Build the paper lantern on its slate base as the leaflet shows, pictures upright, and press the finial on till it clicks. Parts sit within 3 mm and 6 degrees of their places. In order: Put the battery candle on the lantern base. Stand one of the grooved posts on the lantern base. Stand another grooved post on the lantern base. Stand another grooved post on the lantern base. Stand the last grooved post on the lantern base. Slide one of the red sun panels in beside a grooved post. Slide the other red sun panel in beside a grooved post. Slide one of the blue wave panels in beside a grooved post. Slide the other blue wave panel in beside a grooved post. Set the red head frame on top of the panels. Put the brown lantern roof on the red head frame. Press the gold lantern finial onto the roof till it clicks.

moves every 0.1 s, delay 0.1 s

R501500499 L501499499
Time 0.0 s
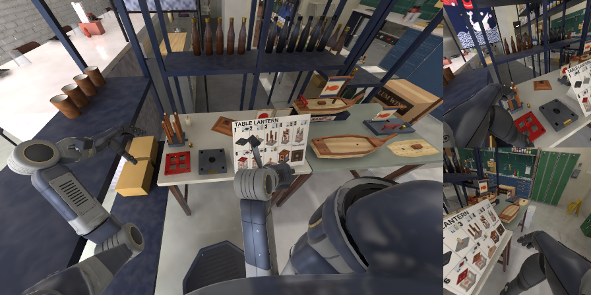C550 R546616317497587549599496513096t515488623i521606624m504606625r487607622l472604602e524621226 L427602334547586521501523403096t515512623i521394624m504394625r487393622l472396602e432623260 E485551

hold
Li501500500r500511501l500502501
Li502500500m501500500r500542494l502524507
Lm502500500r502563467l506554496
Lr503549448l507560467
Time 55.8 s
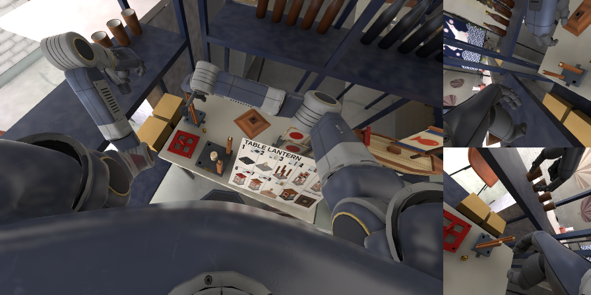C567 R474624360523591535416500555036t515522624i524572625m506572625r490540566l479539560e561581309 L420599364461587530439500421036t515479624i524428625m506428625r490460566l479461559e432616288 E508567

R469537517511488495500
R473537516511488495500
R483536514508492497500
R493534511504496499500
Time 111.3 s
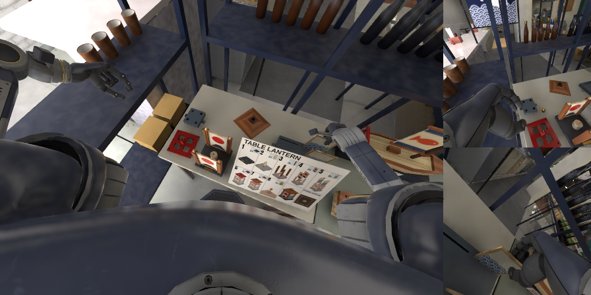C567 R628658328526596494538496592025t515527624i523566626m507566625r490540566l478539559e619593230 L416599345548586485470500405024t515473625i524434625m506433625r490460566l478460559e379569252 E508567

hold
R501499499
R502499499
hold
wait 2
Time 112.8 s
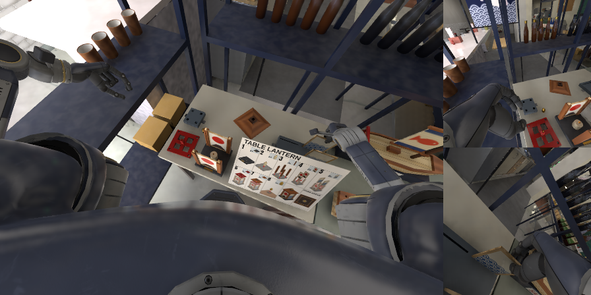C567 R629657328526596494538496592003t515535625i524553626m507553625r490540566l478539559e619592230 L416599345548586485470500405024t515473625i524434625m506433625r490460566l478460559e379569252 E508567

Rt500504499i499498499m499500499
Rt501508497i499497498m499498498r500500497l501500498
hold
R500495499t501508498i499495499m500496499r500500497l501500497
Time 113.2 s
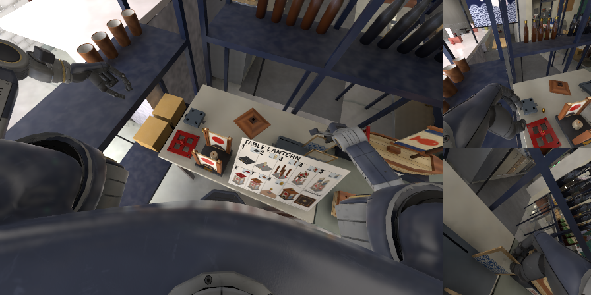C567 R629657328526596494538496592001t515537624i524553625m506553625r490540564l479539558e619592230 L416599345548586485470500405024t515473625i524434625m506433625r490460566l478460559e379569252 E508567

R500486499r500500497
R499478498i499494498l500500498
R496476499500499500500i499495498r500500497l500500498
R490472500500496500500e508486500
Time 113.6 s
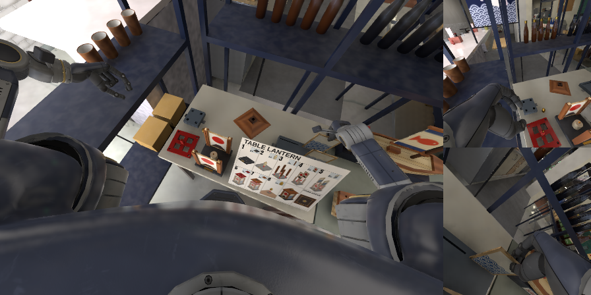C567 R628649328526596494538495593000t515536625i524551626m506552626r490540561l479540555e621589230 L416599345548586485470500405024t515473625i524434625m506433625r490460566l478460559e379569252 E508567

R479468502500493500500r500501498l501501498e510483501
R469466503500490500500e509483504
R462466504500488500500e508485508
R457469505500487500500r500501499l500501499e507488513
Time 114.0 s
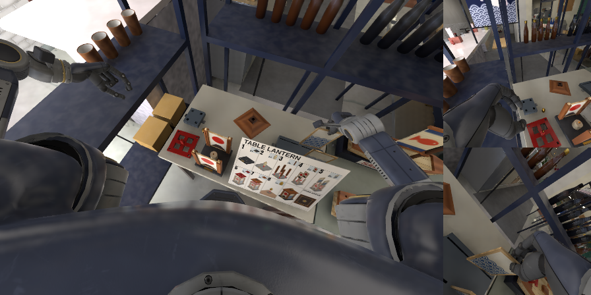C567 R615635330527596498524495597000t515536625i524551626m506552626r490541559l479541553e625582231 L416599345548587485470500405024t515473625i524434625m506433625r490460566l478460559e379569252 E508567

R453475505500487501500e506490518
R451478506500487501500e505492523
R451479506500486500500e503493527
R450479506500486500500e502493531
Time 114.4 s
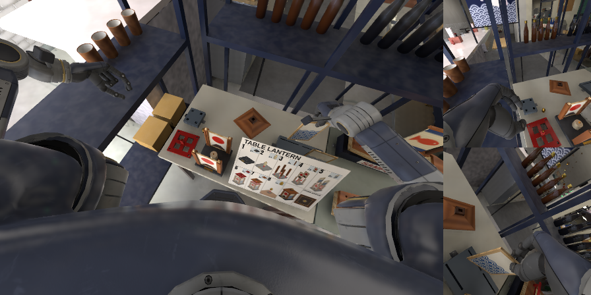C567 R594624333526596504503495600000t515536625i524551626m506552626r490542558l479541553e627578241 L416599345548586485470500405024t515473625i524434625m506433625r490460566l478460559e379569252 E508567

R451480506500487500500e500494534
R451480506500487501500e498493537
R451480506500486501500e494492540
R451480505500486500500e491492542
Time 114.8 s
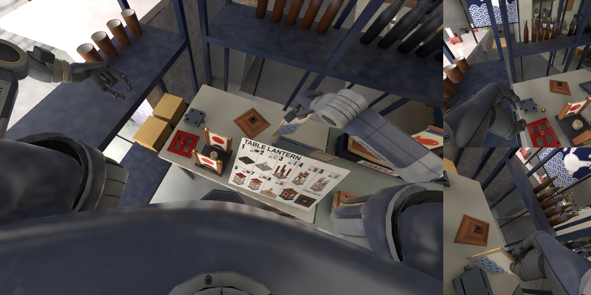C567 R572615336525596509483495598000t515536625i524551626m506552626r490542558l479541552e626575257 L416599345548586485470500405024t515473625i524434625m506433625r490460566l478460559e379569252 E508567

R450480503500486500500e490489542
R450481501500486500500e488489541
R450482498500486501500e484492539
R449483495500486501500e481490539
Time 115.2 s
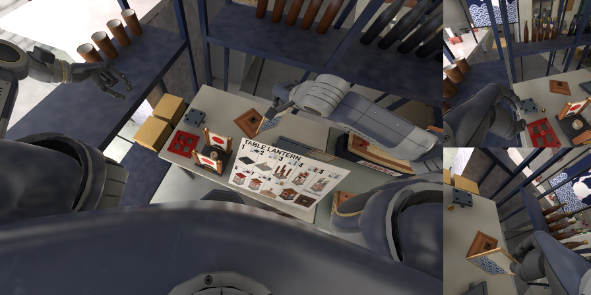C567 R550607337522597514462495592000t515536625i524551626m506552626r490542558l479541552e620571275 L416599345548586485470500405024t515473625i524434625m506433625r490460566l478460559e379569252 E508567

R449484492500486500500
R450484489501485500500
R451485487500485501500
R451486486500485501500e470489532
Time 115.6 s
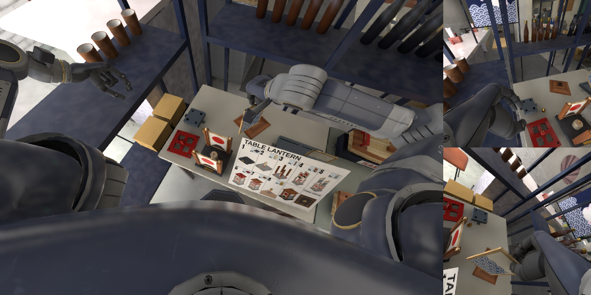C567 R527600333518596519442495582000t515536625i524551626m506552626r490542558l479541552e609567291 L416599345548586485470500405024t515473625i524434625m506433625r490460566l478460559e379569252 E508567

R451487486500485500500e469488531
R450486486500485500500e464489530
R450486486500485501500e463490526
R451487485500485501500e464491522
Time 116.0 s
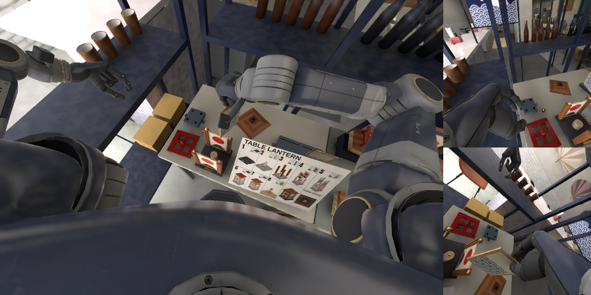C567 R504594327514597522425496566000t515536625i524551626m506552626r490542558l479541552e594561304 L416599345548586485470500405024t515473625i524434625m506433625r490460566l478460559e379569252 E508567

R451487485500485501500e462490520
R453494487500484501500
R456506490500482500500
R468517494500484500500
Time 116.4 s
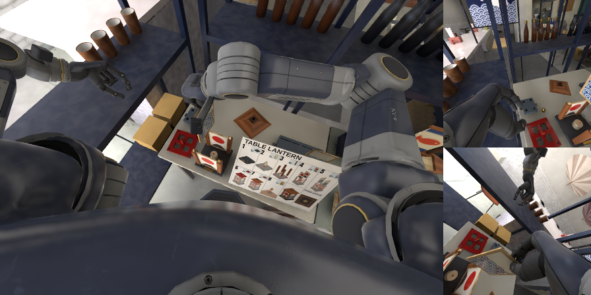C567 R485591323509597525413496549000t515536625i524551626m506552626r490542558l479541552e581558310 L416598345548586485470500405024t515473625i524434625m506433625r490460566l478460559e379569252 E508567

R485523496501491501500
R497521498
R502514498
R502507499
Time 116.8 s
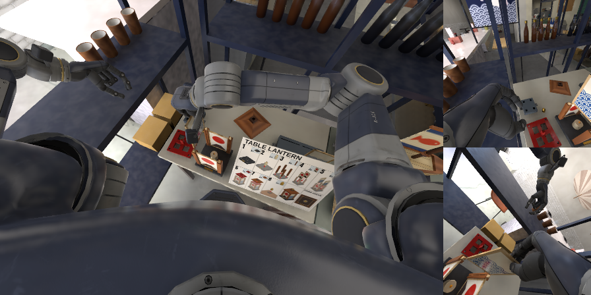C567 R478601322506596526408495538000t515536625i524551626m506552626r490542558l479541552e576565311 L417598345548586485470500405024t515473625i524434625m506433625r490460566l478460559e379568252 E508567

R501503499
R500501499
Re501497500
hold
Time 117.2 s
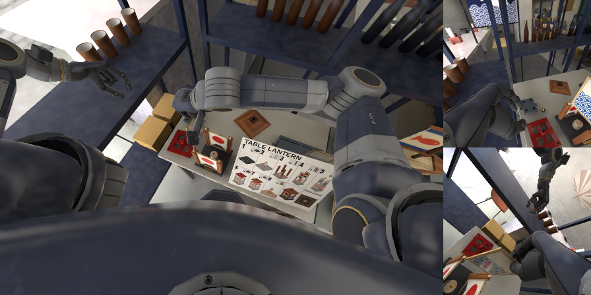C567 R478602322505596526408495538000t515536625i524551626m506552626r490542558l479541552e577565311 L417599345548586485470500405024t515473625i524434625m506433625r490460566l478460559e379569252 E508567

hold
hold
hold
hold
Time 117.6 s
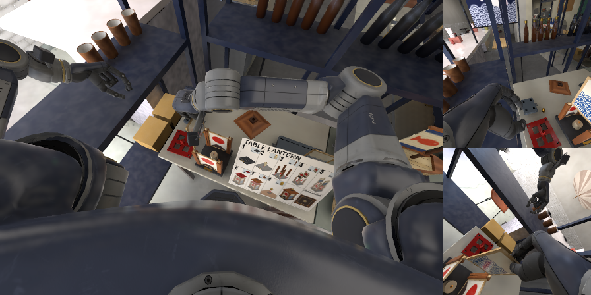C567 R478602322505596526408495538000t515536625i524551626m506552626r490542558l479541552e577565311 L417599345548586485470500405024t515473625i524434625m506433625r490460566l478460559e379569252 E508567

R502499498m499496498r500501499
hold
hold
hold
R500502498500501500500
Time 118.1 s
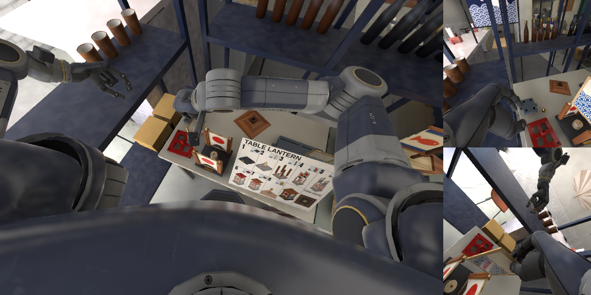C567 R478602322505596526408495539000t515536625i524551626m506552626r490543557l479541552e577565311 L417599345548586485470500405024t515473625i524434625m506433625r490460566l478460559e379569252 E508567

R500505499
R500506499501502499500
R500505499501503499500
R500507498
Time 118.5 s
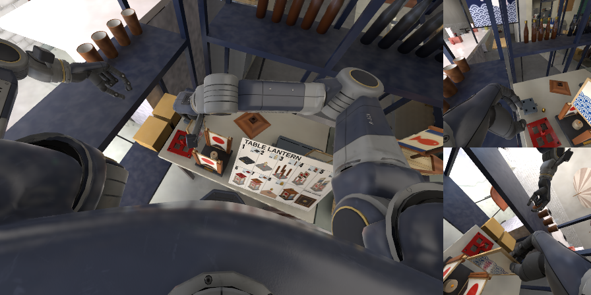C567 R478605322507596526409496541000t515536625i524551626m506552626r490543557l479541552e575566311 L417599345548586485470500405024t515473625i524434625m506433625r490460566l478460559e379569252 E508567

R501508499
R501506499
R501503499
hold
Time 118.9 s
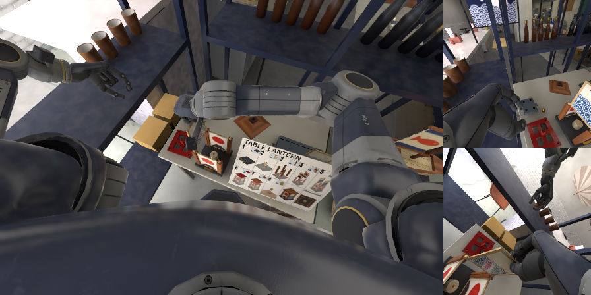C567 R478607322507596526409496542000t515536625i524551626m506552626r490543557l479541552e575568311 L417599345548586485470500405024t515473625i524434625m506433625r490460566l478460559e379569252 E508567

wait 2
R501500499
hold
R501502499
R501504499
R501505499
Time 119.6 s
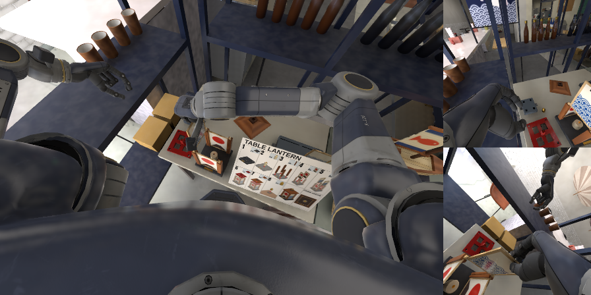C567 R478608322507596526409496542000t515536625i524551626m506552626r490543557l479541552e575569311 L417599345548586485470500405024t515473625i524434625m506433625r490460566l478460559e379569252 E508567

R501504499
R501504498
R501503498
hold
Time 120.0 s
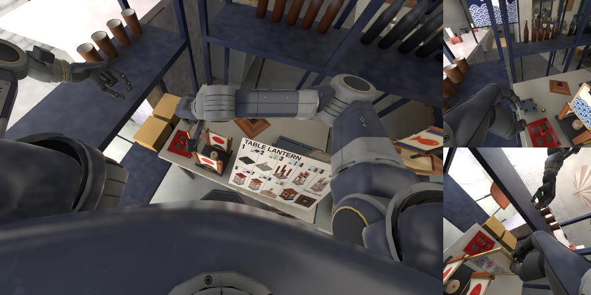C567 R478611322508596526409496542000t515536625i524551626m506552626r490543557l479541552e576570310 L417599345548586485470500405024t515473625i524434625m506433625r490460566l478460559e379569252 E508567

hold
hold
R501507499
R501515499e501506498
R502523498501500500500e502511496
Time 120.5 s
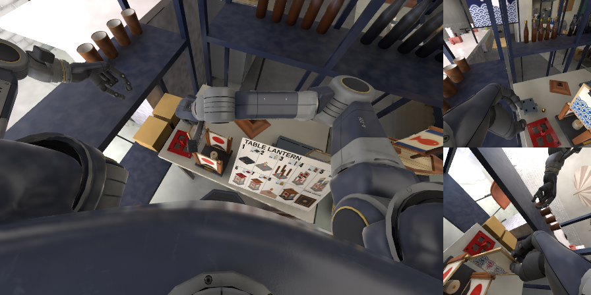C567 R478613322507596526409496542000t515536625i524551626m506552626r490543557l479541552e576571310 L417599345548586485470500405024t515473625i524434625m506433625r490460566l478460559e379569252 E508567

R501530498e502515495
R501537498e501520493
R501540499e501521492
R501541499e501522491
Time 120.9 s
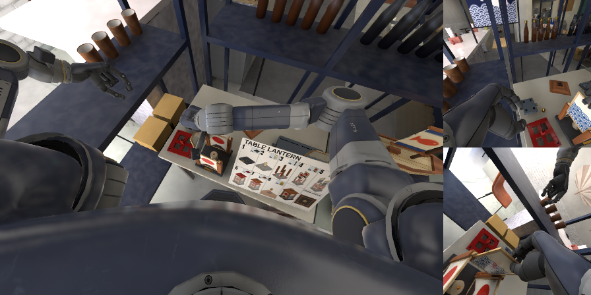C567 R478628322508596527409496542000t515536625i524551626m506552626r490543557l479541552e576580307 L417599345548586485470500405024t515473625i524434625m506433625r490460566l478460559e379569252 E508567

R501541499e501522490
R501537498e500520490
R501532499e499517491
R501524499e499512494
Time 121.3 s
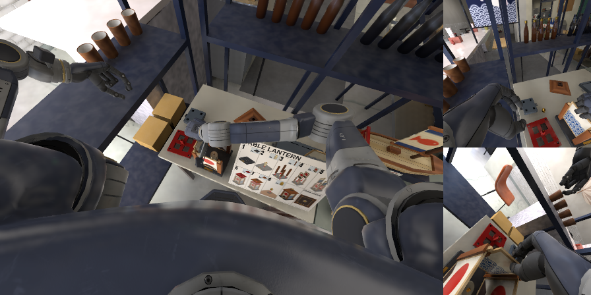C567 R478645322508596527409496542000t515536625i524551626m506552626r490543557l479541552e576589303 L417599345548586485470500405024t515473625i524434625m506433625r490460566l478460559e379569252 E508567

R501516498e499508496
R501509498e500504497
R501504499
hold
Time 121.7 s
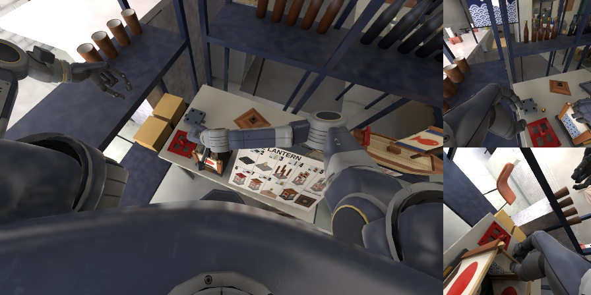C567 R478652322507596527409495542000t515536625i524551626m506552625r490543557l479541552e576591301 L417599345548586485470500405024t515473625i524434625m506433625r490460566l478460559e379569252 E508567

hold
Rt500504499i499498499m500498499
R501499499t501500500i500501500m500500501
Rt500499500i500502500m500502500
R501498499t500497500i500503500m500503500
